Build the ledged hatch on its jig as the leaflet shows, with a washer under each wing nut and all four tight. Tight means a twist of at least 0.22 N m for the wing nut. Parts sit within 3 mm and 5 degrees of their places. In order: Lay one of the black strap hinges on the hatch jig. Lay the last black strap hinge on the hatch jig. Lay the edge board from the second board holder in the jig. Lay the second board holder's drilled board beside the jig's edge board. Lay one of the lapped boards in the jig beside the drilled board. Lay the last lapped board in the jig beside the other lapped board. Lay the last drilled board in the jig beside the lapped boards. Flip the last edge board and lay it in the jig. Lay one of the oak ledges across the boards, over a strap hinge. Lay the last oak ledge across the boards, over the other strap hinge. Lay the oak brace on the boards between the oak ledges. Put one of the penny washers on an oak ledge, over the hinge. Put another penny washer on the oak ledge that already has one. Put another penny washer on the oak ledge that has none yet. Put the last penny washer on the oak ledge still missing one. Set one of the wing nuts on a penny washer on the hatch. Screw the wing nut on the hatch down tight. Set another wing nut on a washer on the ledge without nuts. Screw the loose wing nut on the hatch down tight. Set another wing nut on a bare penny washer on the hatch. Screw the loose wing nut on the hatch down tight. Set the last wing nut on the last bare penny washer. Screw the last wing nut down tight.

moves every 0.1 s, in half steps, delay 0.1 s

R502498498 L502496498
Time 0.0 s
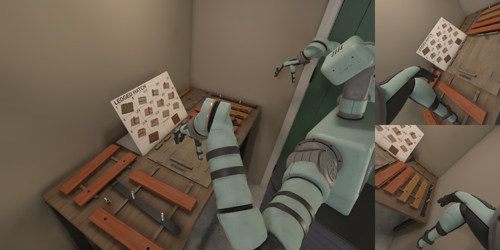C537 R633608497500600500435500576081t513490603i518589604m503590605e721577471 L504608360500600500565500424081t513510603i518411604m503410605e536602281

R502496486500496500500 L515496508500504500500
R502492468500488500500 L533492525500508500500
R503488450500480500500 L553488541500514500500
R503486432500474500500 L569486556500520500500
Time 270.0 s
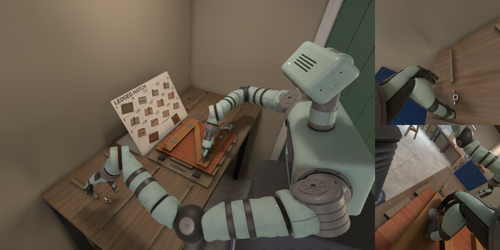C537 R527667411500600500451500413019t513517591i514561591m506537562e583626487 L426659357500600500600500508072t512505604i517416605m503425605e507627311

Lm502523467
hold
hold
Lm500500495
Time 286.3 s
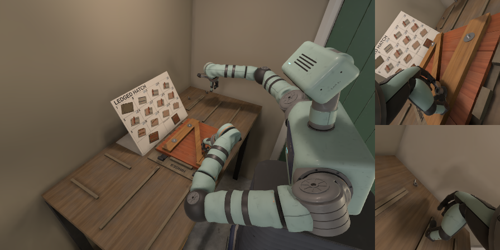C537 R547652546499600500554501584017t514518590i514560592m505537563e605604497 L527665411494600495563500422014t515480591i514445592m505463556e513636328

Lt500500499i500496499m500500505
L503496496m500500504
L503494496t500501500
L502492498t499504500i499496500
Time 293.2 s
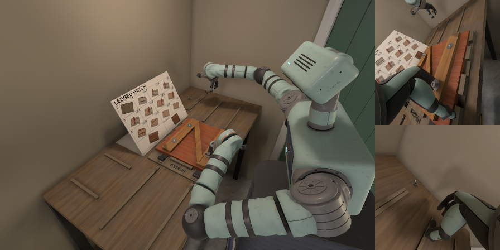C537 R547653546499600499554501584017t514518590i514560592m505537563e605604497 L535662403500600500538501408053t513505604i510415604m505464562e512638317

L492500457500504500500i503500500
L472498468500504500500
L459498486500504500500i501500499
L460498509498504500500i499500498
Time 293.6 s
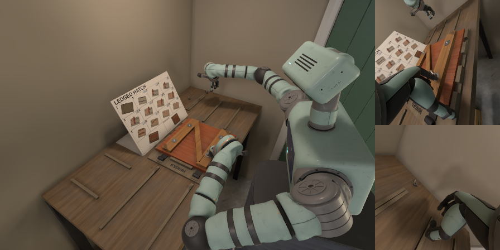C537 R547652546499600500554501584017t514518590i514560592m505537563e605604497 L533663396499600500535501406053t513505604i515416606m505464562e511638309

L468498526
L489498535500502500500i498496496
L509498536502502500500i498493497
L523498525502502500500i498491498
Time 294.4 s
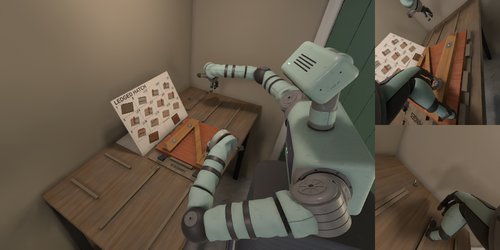C537 R547653546499600500553501584017t514518590i514560592m505537563e605604497 L531663404500600500531500405054t513505604i510413603m505464562e511637315

L496496501i504502502
L490494503i504503502
L488490500t500497500i502506502
L490474503t500494496i500504501
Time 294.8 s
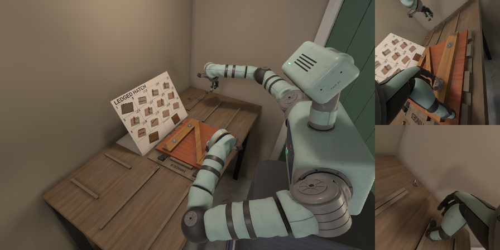C537 R547652546499600500554501584017t514518590i514560592m505537563e605604497 L530662404500600500531500405054t513505604i513413604m505464562e511637315

L494462511t500489490
L495478526t500489487
L493500533t500491490i499502500
L495504522t500500502i500508499
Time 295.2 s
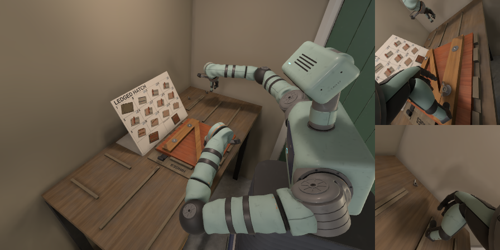C537 R547652546499600500554501584017t514518590i514560592m505537563e605604497 L528658408500600499531499405040t513492594i513416605m505464562e509633318

Lt500503502i500503499
Lt500499497i500506492
Lt500498495i500509487
Li500509488
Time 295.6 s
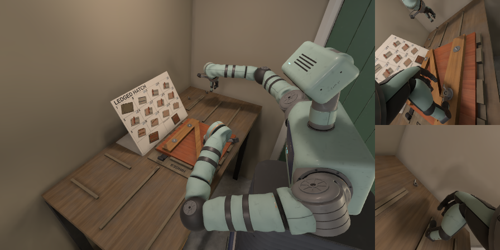C537 R547652546499600500554501584017t514518590i514560592m505537563e605604497 L528659410500600500531500405035t513491593i513425601m505464562e510633321

Lt500498499i500501499
Lt500495499i500499503m500500499
L502498498500498500500t500500499i500497501m500500501
L502498498502492500500t500498499i500502495
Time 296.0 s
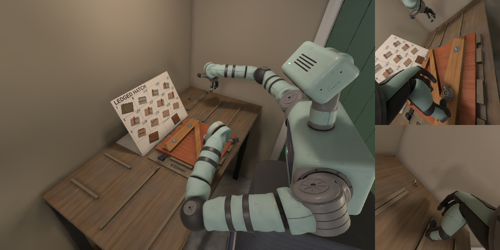C537 R547653546499600500554501584017t514518590i514560592m505537563e605604497 L528659410500600500531500405029t513488591i513429596m505464562e510634320

L502500498502486500500m500500501
L502504498500482500500t500499500i500503497
L502510498500484500500t501496500i501507499e507514507
L500518498i501508500
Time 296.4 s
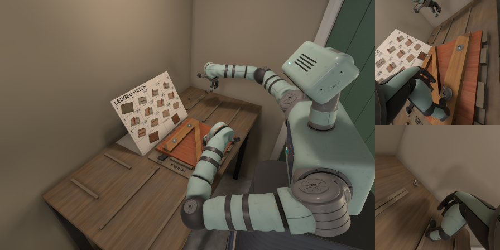C537 R547652546499600500554501584017t514518590i514560592m505537563e605604497 L528660411500600500541500409027t513487590i513432591m505464563e510634322

L501524496i501505500
L503526496500498502500t500498500i500505500
L502520498i500503500
Lt500501500i500501500
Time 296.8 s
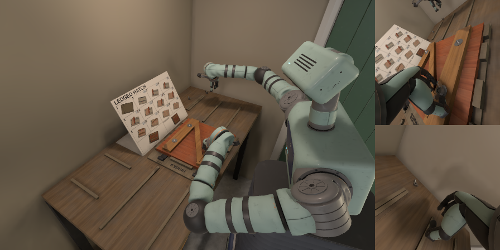C537 R547652546499600500554501584017t514518590i514560592m505537563e605604497 L528666411500600500544500410019t514483590i514440591m505464563e512638321

Lt500497499i501505498m500500498
Lt500500501i500501500m500500499
Lt500496500i500504501
Lt501496500i500503501m500500501
Lt501495500i501504501
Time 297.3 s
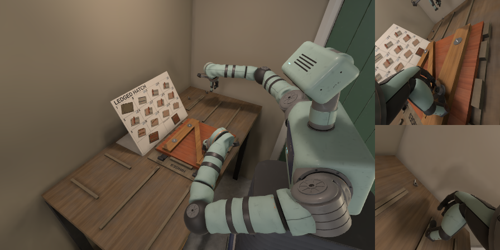C537 R547652546499600500554501584017t514518590i514560592m505537563e605604497 L528667411500600500544500410016t514482591i514443591m505464562e513639321

Lt501496500i501505500
Lt500497500i500505500
Lt500497500i500505500
Lt500497500i500500499
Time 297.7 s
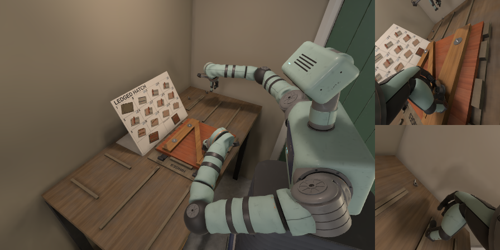C537 R547652546499600500554501584017t514518590i514560592m505537563e605604497 L528667411500600500544500410009t514477591i515447592m505464562e513639321

Lt500497500i500499500
Lt500500499i500503499
Lt501493496i502511495m500500498
Lt502487492i504517490m500500497
L503498496500502500500t502483491i504518488
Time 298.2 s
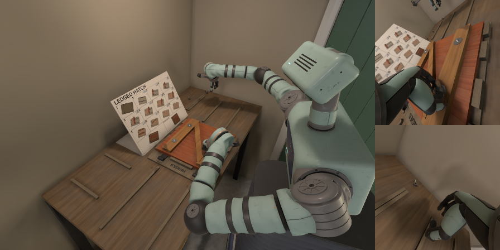C537 R547652546499600500554501584017t514518590i514560592m505537563e605604497 L528667411500600500544500410005t515474590i515449592m505464562e513639321

L503498496500524500500t502484492i504517489m500500497
L503498496500550500500i504518489m500500497
L503498496500562498500t501483491i504519488
L503498496500566498500m500500497
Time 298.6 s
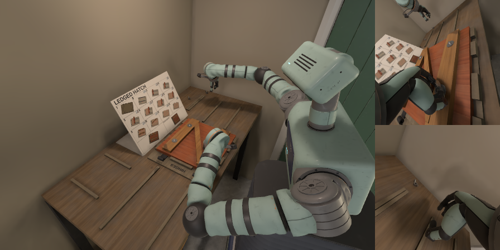C537 R547652546499600500554501584017t514518590i514560592m505537563e605604497 L527667411500600500520500402004t516473590i515449592m506463558e512638319

L503498496502568500500
L503498496502568500500e499498504
L503498496500568500500m500500498
L504498497500568500500t499483490i505520486
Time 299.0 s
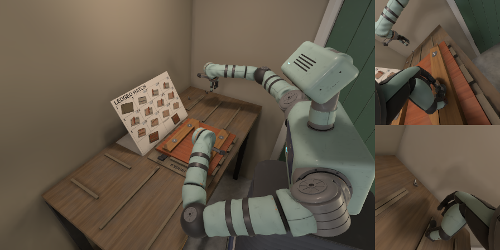C537 R547653546499600500554501584017t514518590i514560592m505537563e605604497 L527666411500600500470500405003t518472590i515450592m506463555e511636317

L504498497500566500500
L505498495500566500500t498483490m500499499
L505498495500568500500
L503498494500568500500
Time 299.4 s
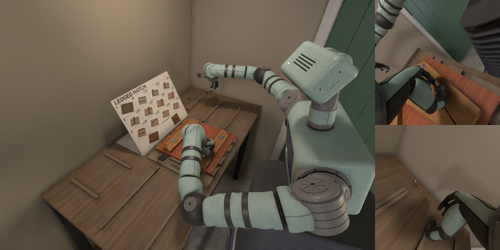C537 R547653546499600499554501584017t514518590i514560592m505537563e605604497 L527667411500600500428500431003t518472590i515450592m506463553e510633323

L503498494500568500500
L503498494500568500500
L503498494500570502500
L503498492502568502500
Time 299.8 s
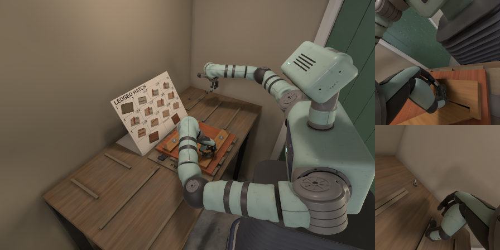C537 R547653546499600499554501584017t514518590i514560592m505537563e605604497 L527667411501600500405501469003t520472590i515449593m506462553e512629334

L503498492502546500500t495483490i505521485m500500499
L501498492500520500500
R501494494 L501498492
hold
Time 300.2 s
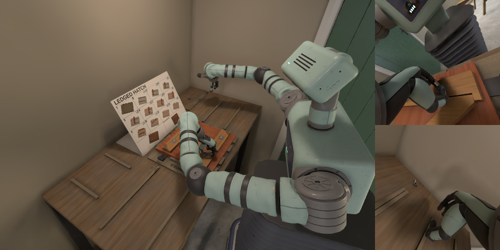C537 R547653546499600499554501584017t514518590i514560592m505537563e605604497 L528666411500600500400500500003t521472590i515450593m506462552e514626342

Lt494485491i504519487
L501498492500492502500t497494497i502509496
L501498490500476502500t500501500i500500501
L499498490502468500500i500499500
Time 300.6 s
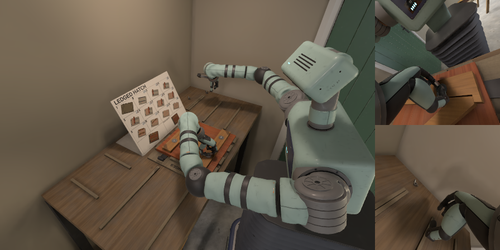C537 R547653546499600499554501584017t514518590i514560592m505537563e605604497 L528666411500600500400500497003t521472590i515450593m506463552e513626341

L499498490502466498500t501502500i500498500
L501500492500466500500t501502500i500498499
L503500494500466500500t500501500i500500499
L503498494502476500500t498506501i499493499m500501503
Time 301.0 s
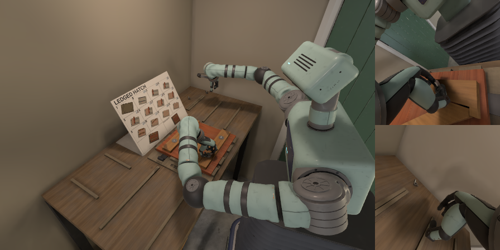C537 R547653546499600500554501584017t514518590i514560592m505537563e605604497 L527667410500600500405500468007t522474590i515447593m506463552e512629335

Lt495511500i499487498m500501506
Lt494513500i498482497m500502506
Lt494509500i499489499m500500505
Lt496505500i500497500m500500504
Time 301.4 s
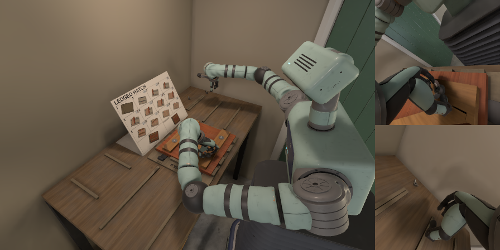C537 R547652546499600500554501584017t514518590i514560592m505537563e605604497 L528667410500600501408500461024t517485591i513433591m506464558e511630332

Li500502501m500499504
L500490498
L500482498t499500500
L503464496
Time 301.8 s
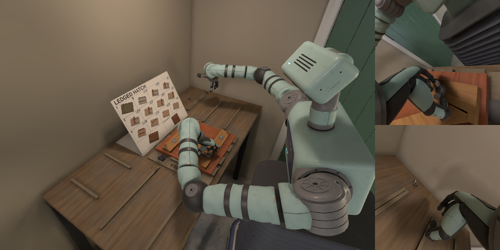C537 R547653546499600500554501584017t514518590i514560592m505537563e605604497 L527666410500600501408500461027t514488591i513433591m506463562e511630332

L503446496
L502458498
hold
hold
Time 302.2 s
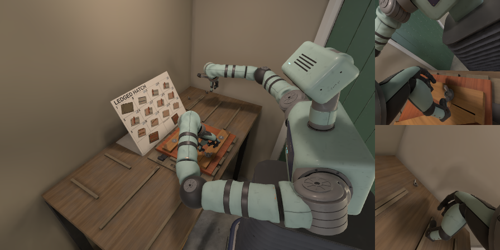C537 R547653546499600500554501584017t514518590i514560592m505537563e605604497 L528658410499600501408500461027t513488591i513433591m506463562e509625332

R500512498 L497496479500490500500
R500526498500502498500 L493492461500480500500e492514455
R503516496 L489490446500472498500
R503502496 L486490436500466498500
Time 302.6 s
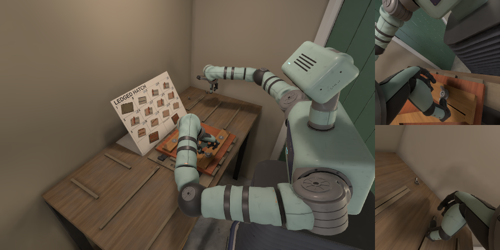C537 R547657546500600499554500584017t514518590i514560592m505537563e604606497 L526657405499600501412500452027t513488591i513433591m506463562e508626326

L487490432500464500500
L485490431498466500500
L485490433498466498500
L485490431498464498500
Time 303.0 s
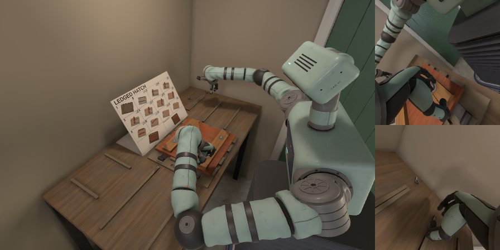C537 R547657546500600500554500584017t514518590i514560592m505537563e604606497 L523655390500600501429500430027t513488591i513433591m506463562e507627307

L485490431500464500500
L485490431500464500500
L485490433498464500500
L485490433498464500500
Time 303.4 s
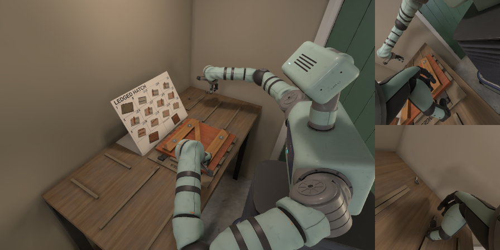C537 R547657546500600499554500584017t514518590i514560592m505537563e604607497 L520654377499600501448500414027t513488591i513433591m506463562e510625287

L485490431500464498500
L485490431500466498500
L485490433500466500500e542480429
L485490433500464500500
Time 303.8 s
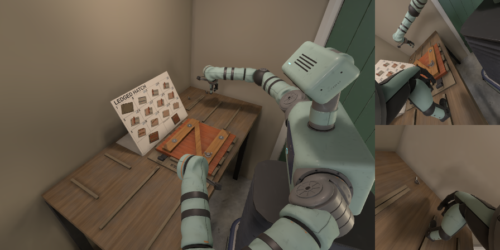C537 R547657546500600499554500584017t514518590i514560592m505537563e604607497 L515652360500600500477500403027t513488591i513433591m506463562e517620269

L485492431498464500500
L485492431498464500500
R502496498 L485490433500464500500
L487490434500464500500
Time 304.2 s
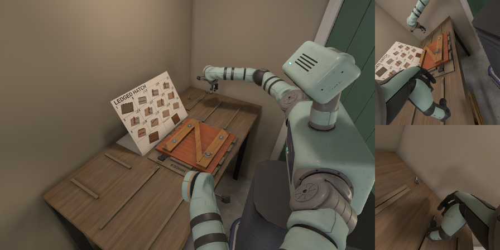C537 R547657546500600500554500584017t514518590i514560592m505537563e604607497 L512650345500600500506500400027t513488591i513433591m506463562e529611253

L485490433500464500500
L486490436500466498500
L489492448498474500500
L493494463498482500500
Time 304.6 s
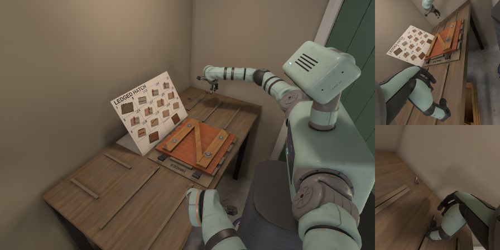C537 R547657545500600500554500584017t514518590i514560592m505537563e604607497 L509648333500600501529500404027t513488591i513433591m506463562e543594243

L497496479500490500500
hold
hold
hold
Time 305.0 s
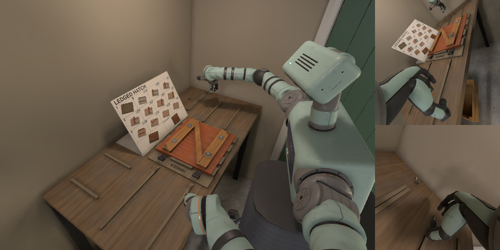C537 R547657546500600500554500584017t514518590i514560592m505537563e603607497 L508648328500600500538500407027t513488591i513433591m506463562e548585243

B504492500
B510480500
B516467500
B521457500
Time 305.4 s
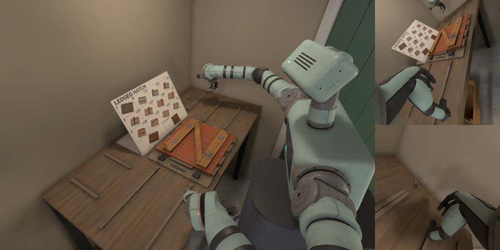C537 R546655548500600501554499584017t514518590i514560592m505537563e603607501 L507648331500600501538501407027t513488591i513433591m506463562e547585248

B523452500
B523451501
B522455501
B518464500
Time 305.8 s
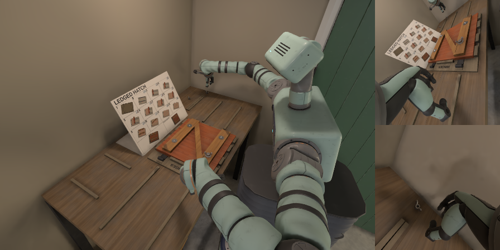C537 R542657576500600499554500584017t514518590i514560592m505537563e599607523 L503648358500600500538499407027t513488591i513433591m506463562e544585270

B512476500
B506489500
hold
hold
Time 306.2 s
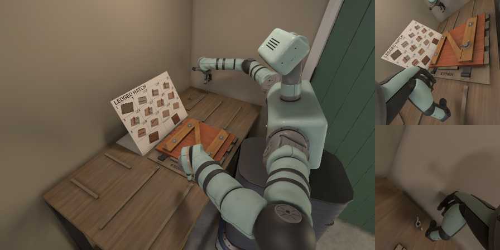C537 R541657585500600499554500584017t514518590i514560592m505537563e598606536 L502648368500600499538499407027t513488591i513433591m506463562e542584282

hold
hold
hold
hold
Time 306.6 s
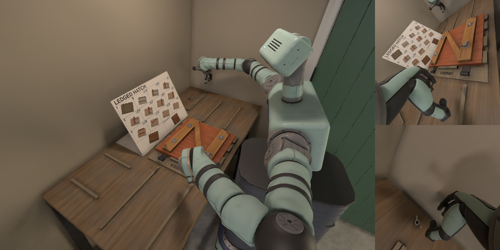C537 R541656584500600500554500584017t514518590i514560592m505537563e597607536 L502648367500600500538500407027t513488591i513433591m506463562e542585282

hold
hold
hold
R500526500
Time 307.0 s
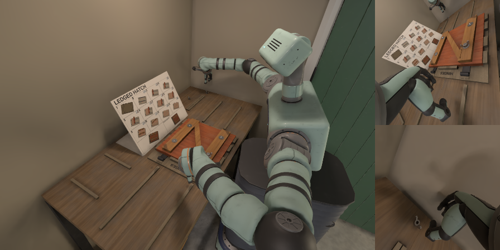C537 R541657584500600500554500584017t514518590i514560592m505537563e598607536 L502648367500600500538500407027t513488591i513433591m506463562e542585282

R500554502
R502558502502498500500
R502548500
R502524500
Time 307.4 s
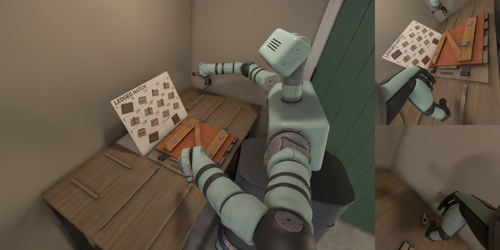C537 R540668585500600500553500585017t514518590i514560592m505537563e596611535 L502648367500600500538500407027t513488591i513433591m506463562e542585282

R502506498
hold
hold
hold
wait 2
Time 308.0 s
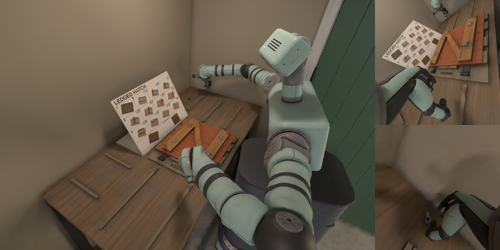C537 R541670585500600500553500585017t514518590i514560592m505537563e596613535 L502648367500600500538500407027t513488591i513433591m506463562e542585282

R502496500
hold
hold
R501512496
R501526496
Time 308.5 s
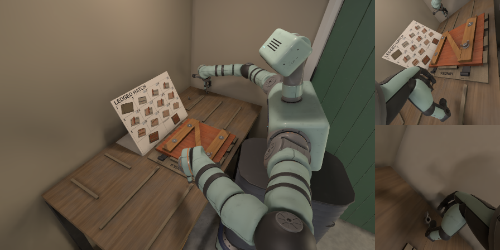C537 R541671585500600500553500585017t514518590i514560592m505537563e596613535 L502648367500600500538500407027t513488591i513433591m506463562e542585282

R501526496500500502500
R503522496
R502518498
R502516498
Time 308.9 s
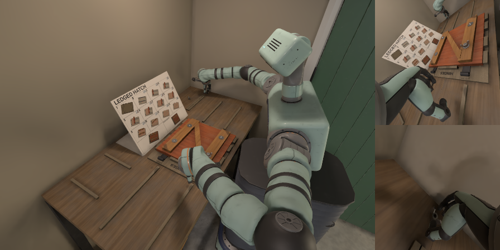C537 R540676585500600500553500585017t514518590i514560592m505537563e595616535 L502648367500600500538500407027t513488591i513433591m506463562e542585282

R502508498
hold
hold
Rt500503500i500497500
Rt501508500i501491500
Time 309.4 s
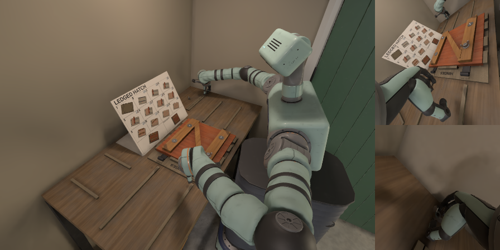C537 R540679585500600500553500585017t514519590i514560592m505537563e595617534 L502648367500600500538500407027t513488591i513433591m506463562e542585282

Rt501509500i501493500
Rt500502499i500498499m500500499
Rt499497500i500498500m499500500
Rt500501500i501496500
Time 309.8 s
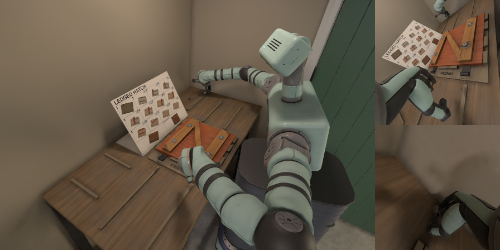C537 R540679585500600500553500585007t515525590i515553591m505537562e595617534 L502648367500600500538500407027t513488591i513433591m506463562e542585282

Rt500502500
Rt500504500i500496500
Rt500499499i500499499m501500500
Rt500501499i500497498m501500499
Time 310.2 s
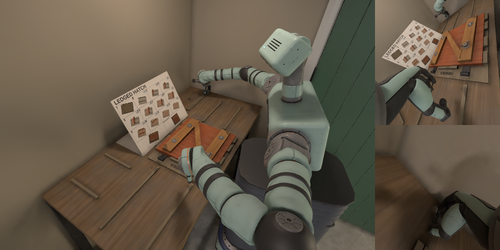C537 R540679585500600500553500585005t514525591i515550592m505537562e595617534 L502648367500600500538500407027t513488591i513433591m506463562e542585282

Rt501504498i501495497m501500497
Rt501506498i501494497
Ri501495498m500500497
Rt500506498i501494498m500500497
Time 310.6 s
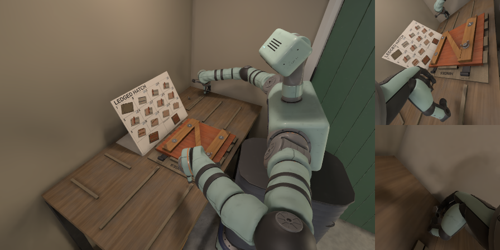C537 R540679585500600500553500585005t515525590i515549591m506537560e595617534 L502648367500600500538500407027t513488591i513433591m506463562e542585282

hold
Rm500500497
hold
R500492498
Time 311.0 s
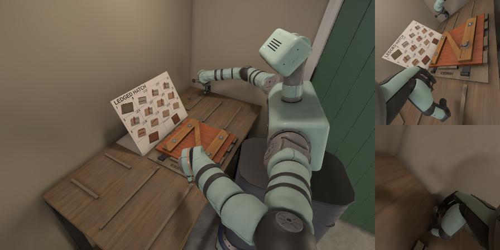C537 R540679585500600500553500585005t514526590i515549592m506537556e595617534 L502648367500600500538500407027t513488591i513433591m506463562e542585282

R499470494500498500500i501494497m500500498
R496450485500494500500
R489452460500482500500
R481466435500470500500m500501498
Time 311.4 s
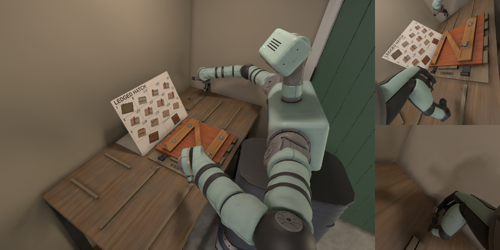C537 R539672582499600500550500587005t514526590i515549592m506537554e597614535 L502648367500600500538500407027t513488591i513433591m506463562e542585282

R474478426500466500500
R472488424498464500500
R474492424498464500500
R474492424498464500500
